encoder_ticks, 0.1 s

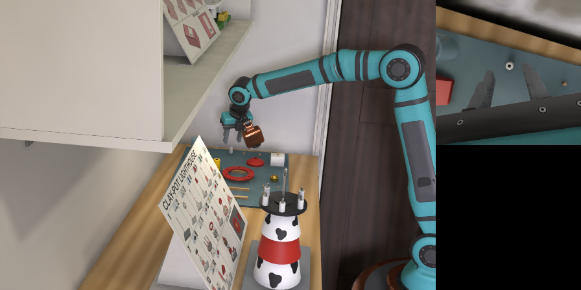R joints -5 14 98 -16 53 -132, 836 15 828, 28 -20 -94, -59 -81 0, 44. Camera -151 1630 1557, 51 -78 -37, -83 -55 3
1994,2207,3164,1869,2656,552,44

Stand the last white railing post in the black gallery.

1999,2213,3166,1865,2645,552,44
